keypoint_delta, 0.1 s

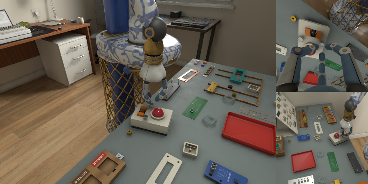R 45 384 531, -1 100 1, 57 0 82, 22, tips 0 -19 146, 17 9 147, -17 10 147. Base. Camera 480, -1 56 83, 100 2 0

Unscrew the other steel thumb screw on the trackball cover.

R498491495490500511512500489t500501500i500500500m501500500 B500500500
